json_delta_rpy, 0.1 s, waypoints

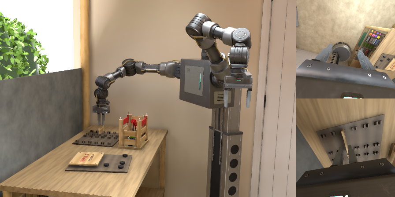R 577 -469 91, 0 0 -100, -83 55 0, 16. L 280 610 383, -1 0 -100, 89 -46 -1, 80. Base. Camera 1182 1769 618, -39 -91 -15, -92 39 2

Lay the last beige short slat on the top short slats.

{"right": {"position": {"x": 0.0, "y": 0.0, "z": -34.0}}, "left": {"position": {"x": 0.4, "y": -0.1, "z": -0.1}, "rotation": {"roll": -0.1, "pitch": 0.0, "yaw": 0.0}}}
